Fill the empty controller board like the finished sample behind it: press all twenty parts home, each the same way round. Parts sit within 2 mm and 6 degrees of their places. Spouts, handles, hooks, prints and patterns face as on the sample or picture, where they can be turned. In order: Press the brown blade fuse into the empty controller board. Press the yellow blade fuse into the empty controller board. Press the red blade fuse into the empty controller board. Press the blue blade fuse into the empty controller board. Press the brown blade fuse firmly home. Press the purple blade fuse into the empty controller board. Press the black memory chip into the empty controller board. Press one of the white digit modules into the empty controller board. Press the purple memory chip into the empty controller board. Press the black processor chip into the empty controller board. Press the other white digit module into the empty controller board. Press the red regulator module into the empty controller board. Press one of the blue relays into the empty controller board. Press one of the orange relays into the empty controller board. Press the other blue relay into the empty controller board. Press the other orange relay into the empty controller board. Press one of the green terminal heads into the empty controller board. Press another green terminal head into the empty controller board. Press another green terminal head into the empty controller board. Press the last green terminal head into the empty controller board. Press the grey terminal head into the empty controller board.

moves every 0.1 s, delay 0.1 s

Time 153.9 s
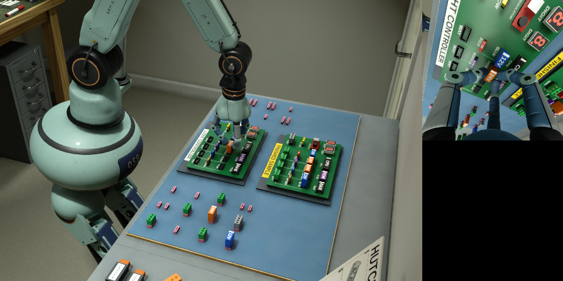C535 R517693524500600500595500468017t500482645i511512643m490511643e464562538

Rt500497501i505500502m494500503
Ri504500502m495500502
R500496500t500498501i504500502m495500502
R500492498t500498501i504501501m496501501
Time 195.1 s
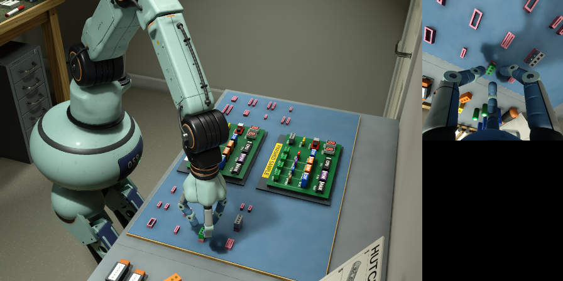C535 R498695445500600500594500465030t500477647i520512647m480511646e463576502

R500510500
R500508500t500505500i495497500m504498500
R500506500
R500504500t500505500
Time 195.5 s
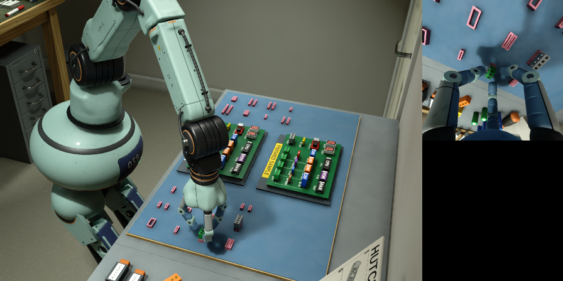C535 R498698445500600500594500466029t500478647i520511647m481511646e464578501

Rt500505500i495497500m504498500
R500501500t500505500i495497500m504498500
Rt500500499i495497500m504498500
Rt500507496i490494494m509495495
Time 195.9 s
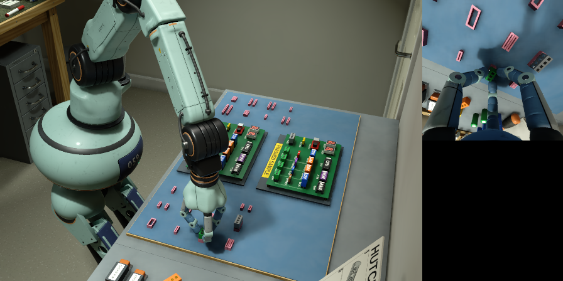C535 R498699445500600500594500466018t500483647i515508647m485509647e465578500

Rt500522487i473485480m525485481
Rt500534476i462478462m536478465
R500499499t500533478i466478467m528480474
R500494500i471479470m526481474
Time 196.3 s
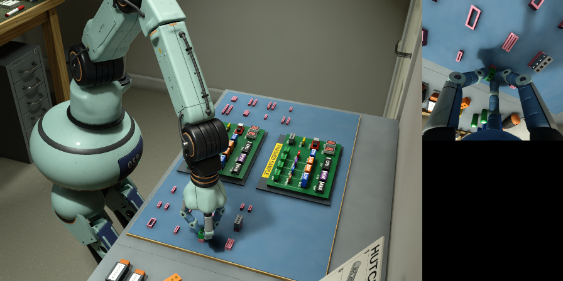C535 R498700445500600500594500466007t500484646i505507643m495507642e465578500

R500487500t500531479i472479471
R500473503
R500463509t500526484i477482478m521483481
R501469526500499500500
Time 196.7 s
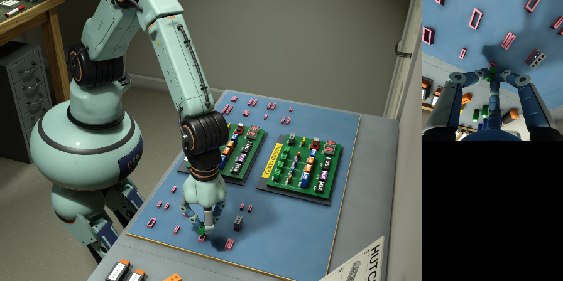C535 R498693445500600500594500465006t500485645i505508643m495508642e463575503

R502481542t500528482i475481476m522482479
R503492550t500526484i477482478m521483481
R503498553500499500500t500529481i473480474m524481477
R502500555t500532477i470478468m527479472
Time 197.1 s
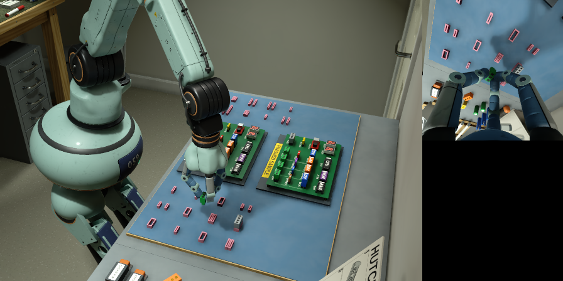C535 R499684460500600499594499466006t500485645i505508643m495508642e459566516

R502500554t500535474i468477463m530478467
R502500554501499501500
R502500554
R502500554501499500500
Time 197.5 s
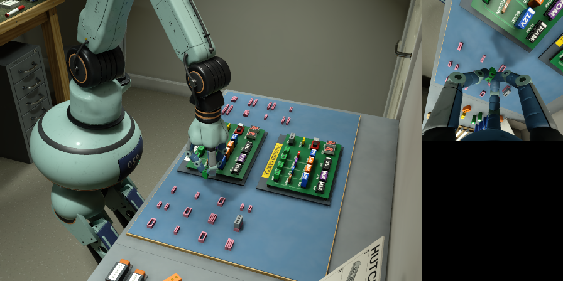C535 R500684484500600499595500468006t500485645i505508643m495508641e455560528

R503500554
R503500554
R503500554501499500500
R502500554
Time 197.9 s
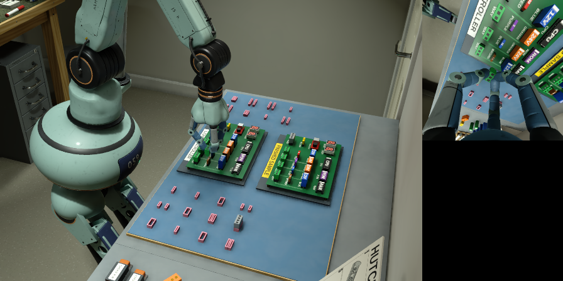C535 R502684508500600499595500468006t500485645i505508643m495508641e450557538

R502501553
R503506550501499500500
R503511545
R502517529
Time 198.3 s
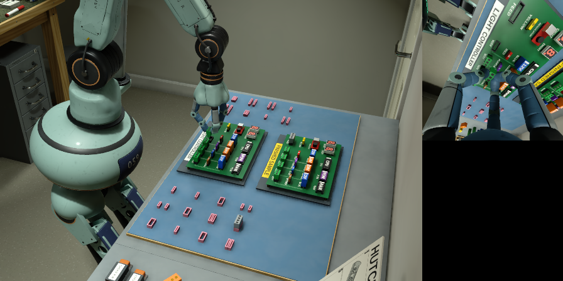C535 R502685531500600499595500470006t500485645i505508643m495508641e448555543

R501520512
R501514502t500533477i470477467m528478471
R501505500t500528482i474480475m523481478
Rt500525485i477482479m520483482
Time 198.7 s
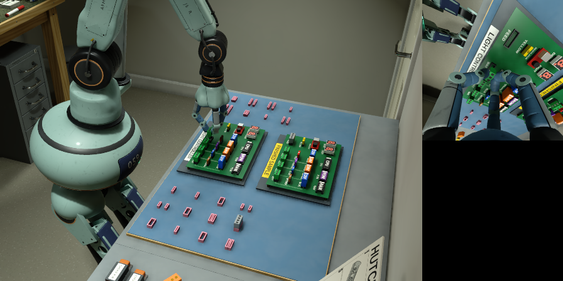C535 R503692539500600500595500470006t500485645i505508643m495508641e454557544

Ri477482478
hold
R500501500500502500500t500526484
R499502501500504500500
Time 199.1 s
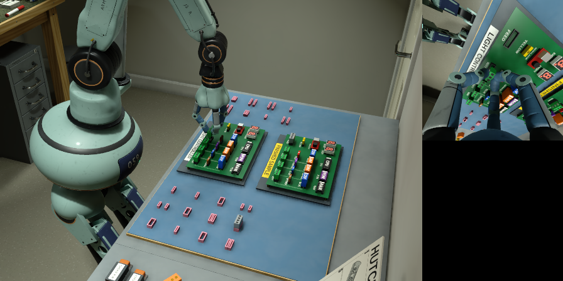C535 R503692539500600500595500470006t500485645i505508643m495508642e454557544

R499504501
R500505500500501500500
R500506500
R500507500t500528483i475481476m522482480
